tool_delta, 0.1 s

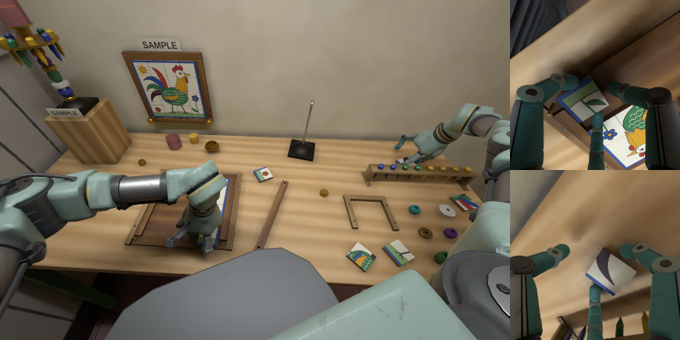R 572 546 571, -11 93 34, 30 36 -88, 77, tips 0 -46 147, 40 23 147, -40 23 146. L -147 545 258, -19 98 1, -98 -19 8, 50, tips 0 27 144, 33 -14 146, -32 -14 146. Base. Head -21 47. Camera 570, 0 73 68, 100 0 0

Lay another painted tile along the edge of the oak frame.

R500500504500500500484t500512500i490494500m510494500 L500500497500500500485t500505500i492501498m508501498 B500500500
